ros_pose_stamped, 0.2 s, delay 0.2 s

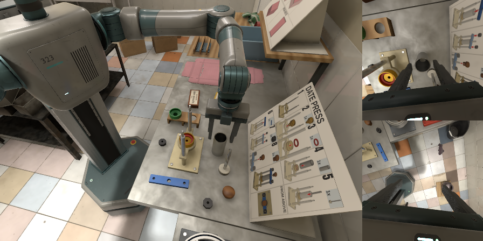R 468 -392 1242, 0 0 -100, 0 -100 0, 128. L 637 190 925, 0 0 -100, 91 41 0, 68. Base. Camera 774 -206 1473, -42 51 -75, 80 61 -3
right_pose: {position: {x: 0.4681, y: -0.3923, z: 1.2424}, orientation: {x: -1.000, y: 0.000, z: 0.001, w: 0.001}}
right_gripper: {position: 0.1280}
left_pose: {position: {x: 0.6368, y: 0.1903, z: 0.9246}, orientation: {x: -0.544, y: -0.839, z: 0.000, w: 0.001}}
left_gripper: {position: 0.0677}
base: {forward: 0.0000, left: 0.0000, turn_left: 0.000}

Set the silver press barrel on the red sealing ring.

right_pose: {position: {x: 0.4682, y: -0.3923, z: 1.2423}, orientation: {x: -1.000, y: 0.000, z: 0.000, w: 0.001}}
left_pose: {position: {x: 0.6364, y: 0.1910, z: 0.9024}, orientation: {x: -0.544, y: -0.839, z: 0.000, w: 0.001}}
base: {forward: -0.0002, left: 0.0000, turn_left: 0.000}
